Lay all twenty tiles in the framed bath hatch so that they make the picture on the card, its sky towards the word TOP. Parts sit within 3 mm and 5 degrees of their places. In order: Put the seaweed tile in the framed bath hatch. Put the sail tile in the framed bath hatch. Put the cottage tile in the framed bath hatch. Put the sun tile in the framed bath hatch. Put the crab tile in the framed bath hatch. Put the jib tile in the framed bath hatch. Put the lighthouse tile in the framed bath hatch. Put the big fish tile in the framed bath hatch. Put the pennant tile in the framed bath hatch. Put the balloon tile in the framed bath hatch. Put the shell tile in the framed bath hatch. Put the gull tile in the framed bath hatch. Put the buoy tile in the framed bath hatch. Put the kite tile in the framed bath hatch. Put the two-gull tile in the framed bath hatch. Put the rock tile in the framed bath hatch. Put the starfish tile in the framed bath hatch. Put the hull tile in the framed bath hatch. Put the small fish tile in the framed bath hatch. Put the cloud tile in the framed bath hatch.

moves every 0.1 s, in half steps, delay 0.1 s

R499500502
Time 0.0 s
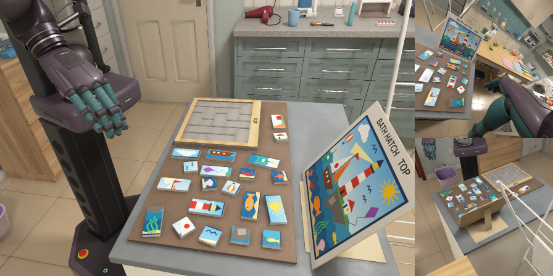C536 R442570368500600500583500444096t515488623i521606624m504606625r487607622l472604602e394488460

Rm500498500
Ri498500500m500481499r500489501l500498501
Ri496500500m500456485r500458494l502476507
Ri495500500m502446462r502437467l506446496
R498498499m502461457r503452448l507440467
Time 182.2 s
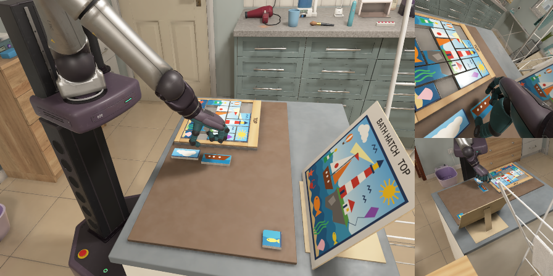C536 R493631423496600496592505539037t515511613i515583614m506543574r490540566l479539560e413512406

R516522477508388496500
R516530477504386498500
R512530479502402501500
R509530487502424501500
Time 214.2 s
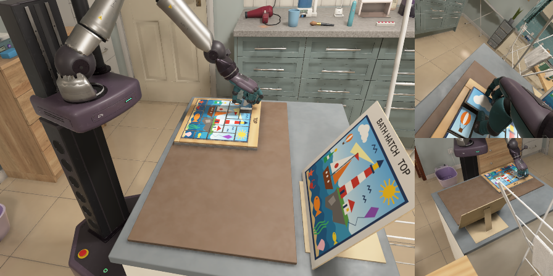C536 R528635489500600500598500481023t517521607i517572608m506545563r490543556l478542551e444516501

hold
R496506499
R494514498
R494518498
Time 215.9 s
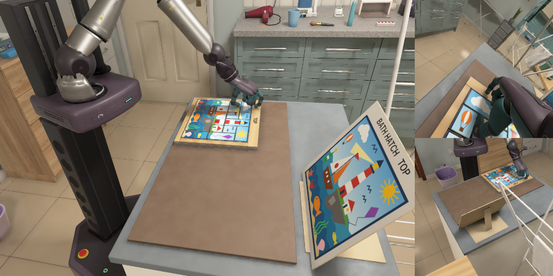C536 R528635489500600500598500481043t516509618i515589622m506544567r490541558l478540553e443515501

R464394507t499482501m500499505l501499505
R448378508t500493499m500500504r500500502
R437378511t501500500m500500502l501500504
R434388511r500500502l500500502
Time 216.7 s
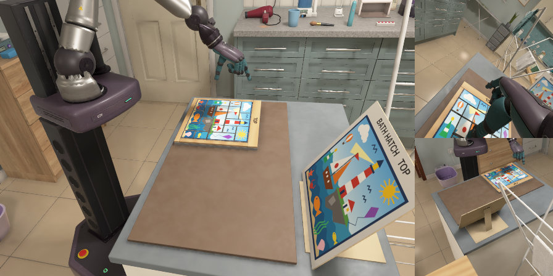C536 R514605492500600500598500481072t515488623i516606624m506544574r490540565l479539560e415501502

hold
R497496498
hold
hold
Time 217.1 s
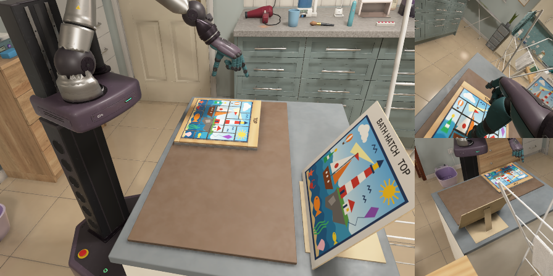C536 R513604492500600500598500481072t515488623i516606624m506544574r490540566l479539560e414501502

hold
hold
hold
hold
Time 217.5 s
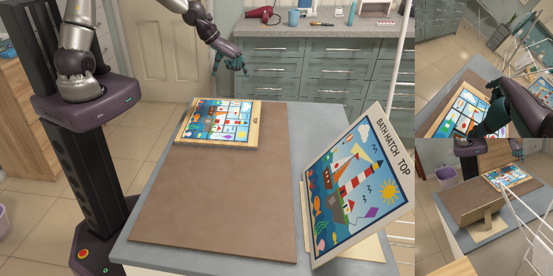C536 R513604492500600500598500481072t515488623i516606624m506544574r490540566l479539560e414500502

hold
hold
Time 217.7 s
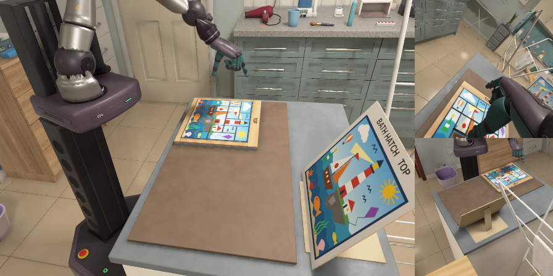C536 R513604492500600500598500481072t515488623i516606624m506544574r490540566l479539560e414500502

R498498499
done
